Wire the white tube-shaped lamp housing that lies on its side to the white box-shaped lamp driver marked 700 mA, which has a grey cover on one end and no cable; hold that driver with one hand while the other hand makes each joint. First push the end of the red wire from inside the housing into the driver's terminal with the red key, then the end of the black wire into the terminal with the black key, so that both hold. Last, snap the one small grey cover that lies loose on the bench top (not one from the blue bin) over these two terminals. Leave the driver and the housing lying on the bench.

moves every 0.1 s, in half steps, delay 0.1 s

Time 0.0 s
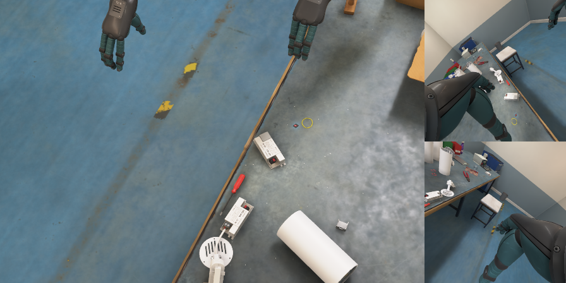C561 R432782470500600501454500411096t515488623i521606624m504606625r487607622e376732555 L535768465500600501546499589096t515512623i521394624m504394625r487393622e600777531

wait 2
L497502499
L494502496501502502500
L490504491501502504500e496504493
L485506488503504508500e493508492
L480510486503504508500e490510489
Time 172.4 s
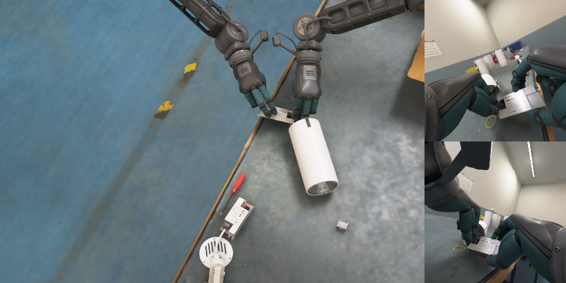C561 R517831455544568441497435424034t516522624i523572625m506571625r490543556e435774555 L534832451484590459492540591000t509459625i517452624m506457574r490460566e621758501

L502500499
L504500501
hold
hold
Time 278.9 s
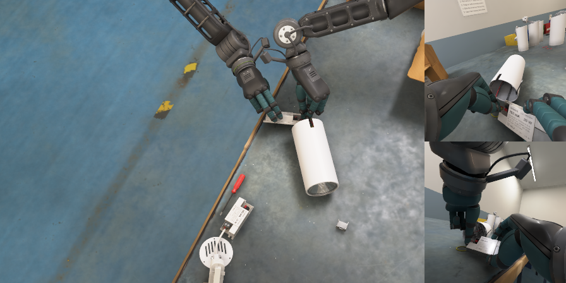C561 R520833453549563440500431428034t515522624i523571625m506571625r490543556e440774552 L540834450489593466428516567000t514457625i517449626m507456569r490459560e611766502

hold
Rt501529491i499485496
hold
hold
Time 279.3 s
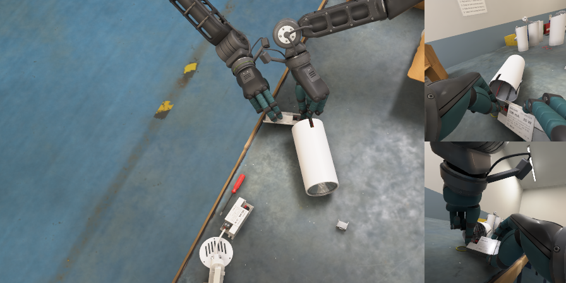C561 R520833453549563440500431428034t515522624i523571625m506571625r490543556e440774552 L540834450489593466428516567000t514457625i517449626m507456569r490459560e611766501

L492500501t502492497i502509497m500500499
L484500501t502489497i502512496m500500497r500499498
L477498501t502488496i502514495
L478498503t502488496i502516494m500500497r500499497
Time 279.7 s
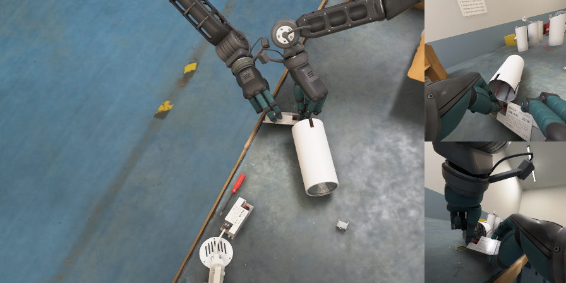C561 R519833453548563439500431428034t514522624i523571625m506571625r490543556e440774552 L538834450490593465428517567000t513455625i516447626m507456566r490458559e609767501

Lt503487495i503518493m500500497
Lr500499498
Rt504529491m500486495 L503500501m500499498
L511500501
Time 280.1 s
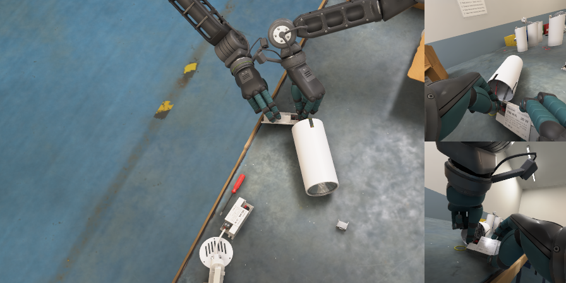C561 R519833453548563439499431428034t513522624i523571625m506571625r490543556e440774552 L537833450490593465428517567000t513451623i521449626m507456564r490457557e608768501

L515502501t503496499i497510496
Lt503497499i497507497m500501502r500501501
Lr500501502
Li500507497
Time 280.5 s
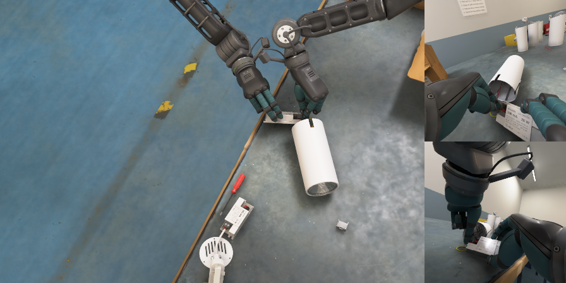C561 R520833453549563440500431428034t514522624i524571625m507571625r490543556e440774552 L539833450489593465428516567000t508452623i518453624m507455564r490458557e610767502

Lt507496499i500505498
Lt507497500i500503499m500500502
Lr500501501
Rt505529491
hold
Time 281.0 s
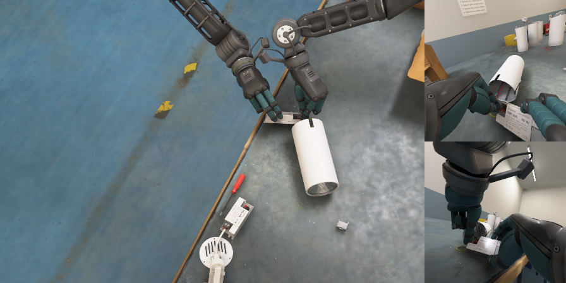C561 R520833453549563440500431428034t514522624i524571625m507571625r490543556e440774552 L539833450489593466428516567000t508453623i518453624m506455566r490458559e610767502

Li500504499
hold
hold
hold
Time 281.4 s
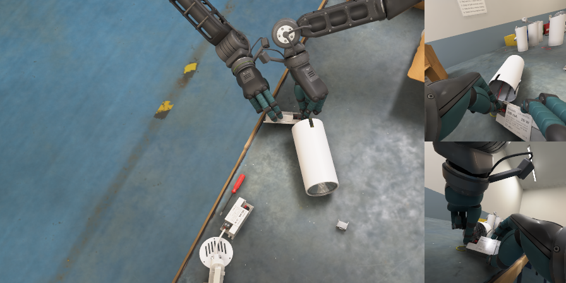C561 R520833453549563440500431428034t515522624i524571625m507571625r490543556e440774552 L539833450489593466428516567000t508453623i517453624m506455566r490459559e610767502

L502498499m500501502
L504496499r500500501
Lt508497500i501503499
hold
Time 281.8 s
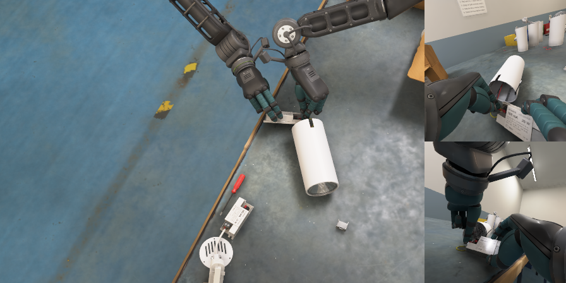C561 R520833453549563440500431428034t515522624i524571625m507571625r490543556e440774552 L539833450489593466428516567000t508453623i517453624m506456566r490459560e611767502

hold
Li500503499
hold
L502500499
L506500498
L508500497
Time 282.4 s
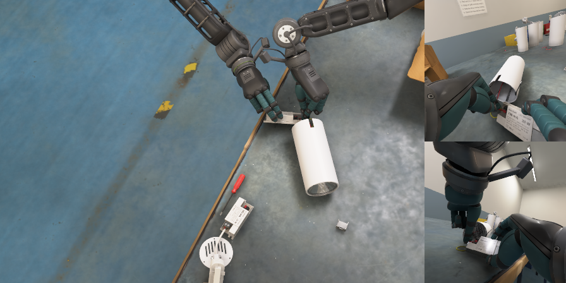C561 R520833453549563440500431428034t515522624i524571625m507571625r490543556e440774552 L540833450489593466428516567000t508453623i518454624m506456567r490459560e611766502

L508500497
hold
hold
hold
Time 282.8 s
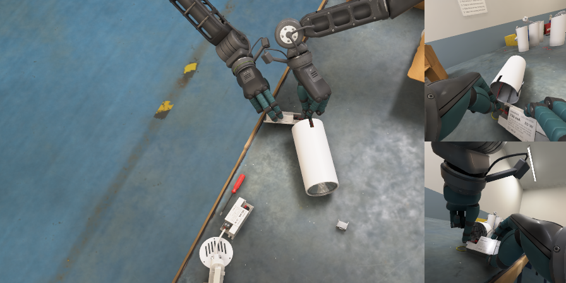C561 R520833453549563440500431428034t516522624i524571625m507571625r490543556e440774552 L541833450489593466428516567000t508453624i518454624m506456567r490459560e612766502

hold
hold
L502500499
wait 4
L504500501
L508500499
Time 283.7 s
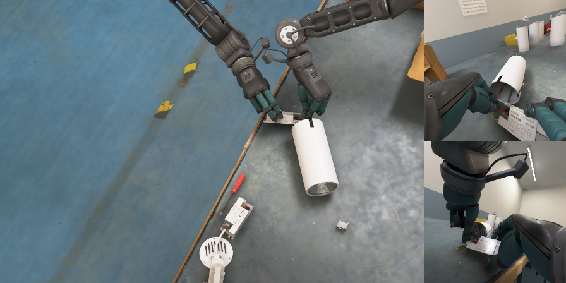C561 R520833453549563440500431428034t516522624i524571625m507571625r490543556e440774552 L541833450489593466428516567000t508453624i518454624m506456567r490459560e612766502

hold
hold
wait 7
Lt507500500i499499500m500500502r500500502
Lt507507501i499492501m500501504r500501504
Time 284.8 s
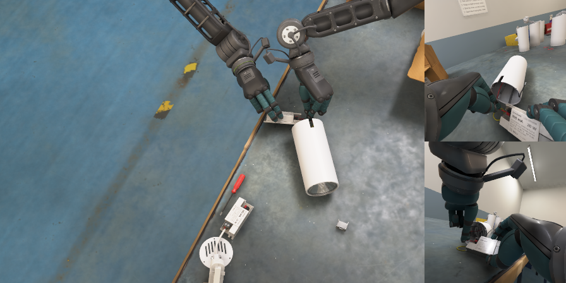C561 R520833453549563440500431428034t516522624i524571625m507571625r490543556e440774552 L542833450489593466428516567000t508454624i518454624m506456567r490459560e613765502

Lt507512501i498485502m500501505r500501505
Lt507513501i497481503m500500506r500501504
Lt508513501i497482501
L500500500t504507500i498486500
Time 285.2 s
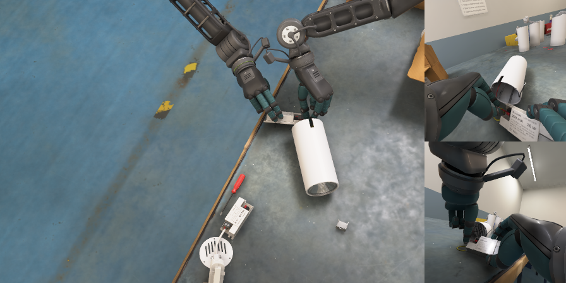C561 R520833453549563440500431428034t516522624i524571625m507571625r490543556e440774552 L542833450489593466428516567001t515466624i516443625m506457574r490460565e613765502

Lt501501500i498489499
hold
Li498492502
L501498502i499489502
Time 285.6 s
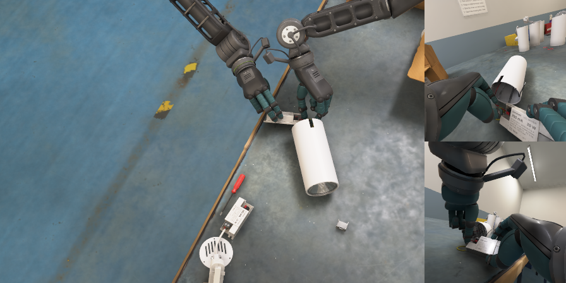C561 R520833453549563440500431428034t516522624i524571625m507571625r490543556e440774552 L542833450489593466428516567004t515466624i516438623m506456574r490460566e613766502

L504492505502498506500t501497499i500497501m500500498r500500499
L508488510504496511500t500505501i500499502m499500500r500500501
L506486511507492521500t500506501i499500502e527480504
L500488513510492528500t499508501i499499501m500500501r500500501
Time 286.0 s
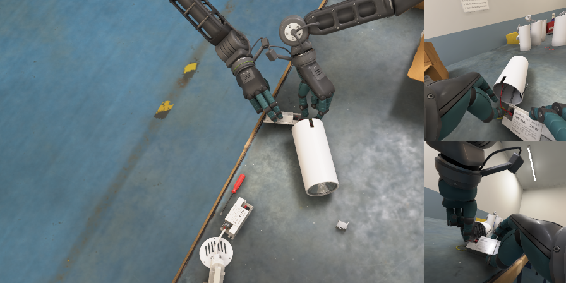C561 R520833453549563440500431428034t516522624i524571625m507570625r490543556e440774552 L542831451483593468425509566007t515468624i515435626m506456574r490460566e616764503

L495492510510490535500t500505500
L497496509512490536500t500504500i500498500
L496498508513490538500t500504500i500497500
L495498504511490539500i500497500
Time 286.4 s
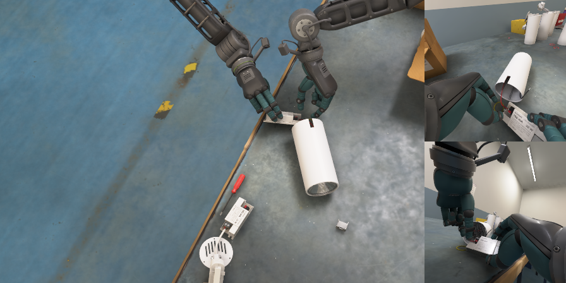C561 R520833453549563440500431428034t516522624i524571625m507570625r490543556e440774552 L541830454462589473421485560014t515474624i515433626m506456574r490460566e622760505

L496500501510488535500t500505500i500495500
L495502497511490532500e522480503
L496506495508492525500
L497508492506496517500
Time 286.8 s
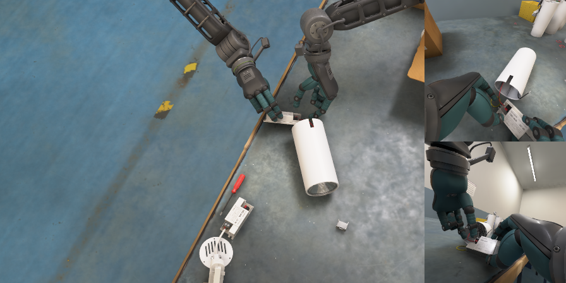C561 R520833453549563440500431428034t516522624i524571625m507570625r490543556e440774552 L539830453446580476423464552021t515478624i515429626m506456574r490460566e627756506

L496508495503498509500
L499508496
hold
L499502498
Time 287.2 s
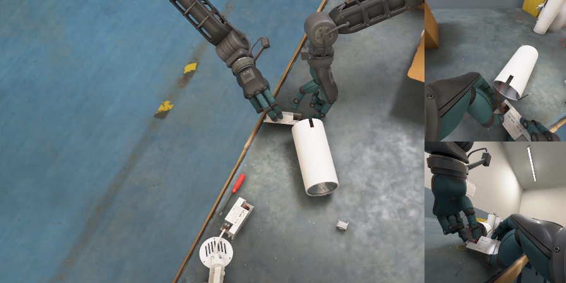C561 R520833453549563440500431428034t516522624i524571625m507570625r490543556e440774552 L539831453443578476424460551021t515479624i515428626m506456574r490460566e627756507

hold
hold
Rt502530491i498486497m498487495
hold
hold
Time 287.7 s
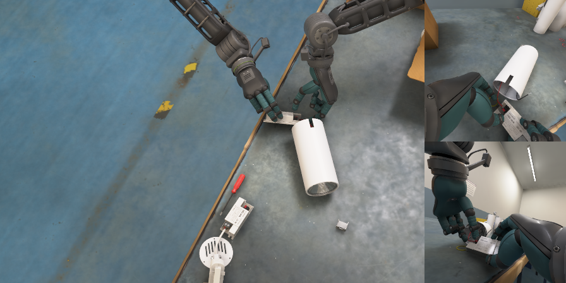C561 R520833453549563440500431428034t516522624i524571625m507570625r490543556e440774552 L539831452443578476424460551021t515479624i515428626m506456574r490460566e627756506

hold
L494500502
Rt501529491m500487495 L488500502
L484498503
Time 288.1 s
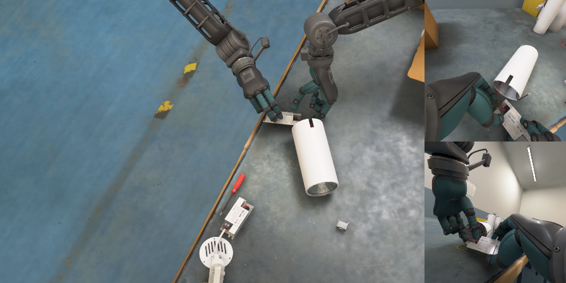C561 R520833453549563440500431428034t516522624i523572625m506571625r490543556e440774552 L538831453443578476424460551021t515479624i515428626m506456574r490460566e627757506

L485498501
Li500500499
L496500499
hold
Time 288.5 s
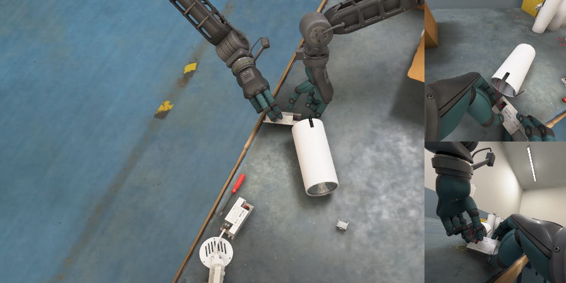C561 R520833453549563440500431428034t515522624i523572625m506571625r490543556e440774552 L536831453443579476424460551022t515479624i515427625m506456574r490460566e625758506

hold
hold
L494500500i500502500
L489500499
L489500499
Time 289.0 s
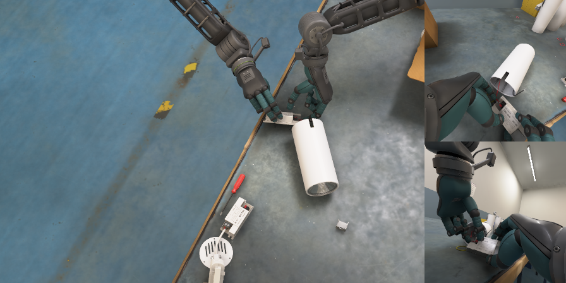C561 R520833453549563440500431428034t515522624i523572625m506571625r490543556e440774552 L535831453443579476424460551023t515479624i515426625m506456574r490460566e625759506

Li500503500
Li500503500
Li500504500
Rt501528491i499486497
hold
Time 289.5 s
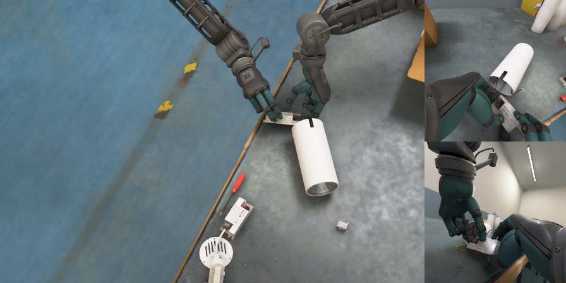C561 R520833453549563440500431428034t515522624i523572625m506571625r490543556e440774552 L534831453443578476424460551022t515479624i515427626m506456574r490460566e624759506

hold
L507496502
L514492504
L519488506i501503500
L519484506
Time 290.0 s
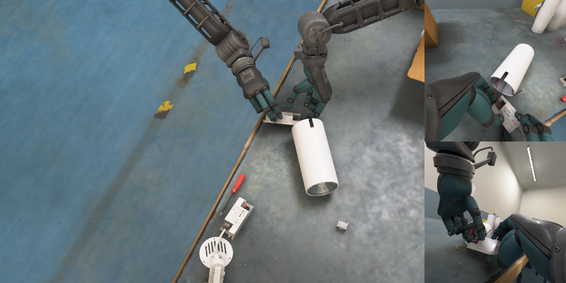C561 R520833453549563440500431428034t515522624i523572625m506571625r490543556e440774552 L536830453443578476424460551021t515479624i515429625m506456574r490460566e626757506

Li500501500
Li500498500
hold
L501500502
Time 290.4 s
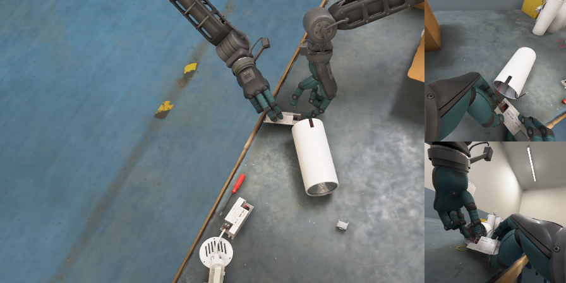C561 R520833453549563440500431428034t515522624i523572625m506571625r490543556e440774552 L538828454443578476424460551021t515479624i515429626m506456574r490460566e627756507

hold
hold
hold
L499500498496506493500t501496499i500503499r500500499
L501498497491514486500t501495499i500505499m500500497r500500497
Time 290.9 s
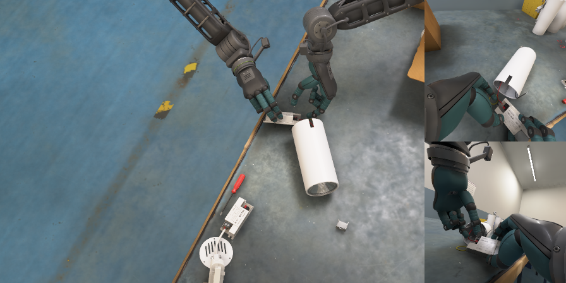C561 R520833453549563440500431428034t515522624i523572625m506571625r490543556e440774552 L538828454444579476424461552021t515479624i515428625m506456574r490460566e627756507

L499496498487520481500t501498500i500502500m500501500r500500499
L502496499485524480500t500497500i500502500m500500498r500500499
L500498500482526479500i500503501m500500502r500500502
L501498497482526477500t500497500
